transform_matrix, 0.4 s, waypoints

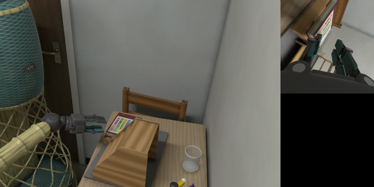R 518 85 142, 59 74 -32, 13 30 95, 39. Camera 1123 -711 974, -37 75 -55, 88 47 5
matrix: -0.799 0.126 0.588 0.518 0.596 0.301 0.745 0.085 -0.083 0.945 -0.316 0.142; gripper: 0.039

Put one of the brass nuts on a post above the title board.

matrix: -0.786 0.405 0.468 0.591 0.618 0.558 0.554 0.158 -0.036 0.724 -0.689 0.143
